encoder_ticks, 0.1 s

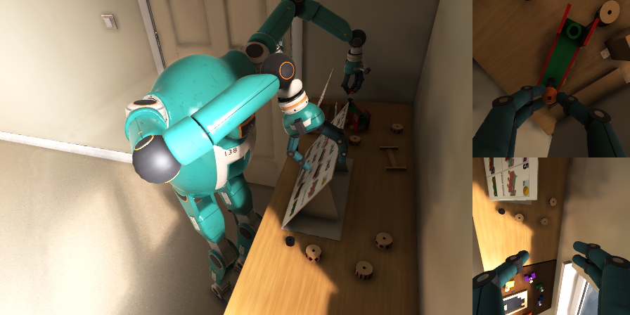R joints 104 55 -58 104 -93 92 -135, 498 -79 400, 41 13 -90, 79 45 43, 68, tips 0 -43 145, 12 42 146, -12 41 147. L joints 79 123 -110 90 -65 57 -135, 200 689 146, -1 2 -100, -30 -95 -1, 14, tips 0 15 145, 12 -16 146, -12 -16 146. Torso joints 478. Base. Camera 790 -620 907, -57 53 -62, 74 66 -11
3237,2672,1384,3237,994,3091,513,68,0,-43,145,12,42,146,-12,41,147,2942,3448,799,3074,1313,2696,512,14,0,15,145,12,-16,146,-12,-16,146,478,0,0,2048

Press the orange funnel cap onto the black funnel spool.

3237,2672,1384,3237,994,3091,513,68,0,-44,145,12,42,146,-12,42,147,2938,3442,792,3075,1315,2684,513,0,0,2,140,12,-3,141,-12,-7,143,478,0,0,2048
